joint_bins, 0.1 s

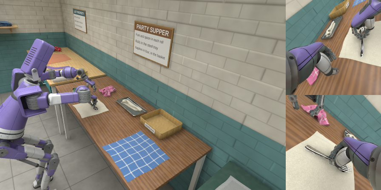R joints 123 22 -108 105 44 -73 95, 557 1 28, 7 -2 -100, 100 3 6, 3, tips 14 36 124, 23 54 125, 6 54 125, -10 43 55. L joints 105 47 -68 84 85 -61 -13, 622 181 83, 0 0 -100, -70 71 0, 32, tips 14 -24 124, 24 -70 125, 6 -71 125, -10 -40 66. Torso joints 343. Base. Camera -12 -1414 937, 57 68 -46, 79 -61 7

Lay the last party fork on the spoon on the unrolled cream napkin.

128 128 127 128 128 129 129 0 128 128 128 128 128 128 128 128 128 128 128 128 128 128 128 128 128 128 128 83 128 128 128 128 128 128 128 128 128 128 128 128 128 128 128 128
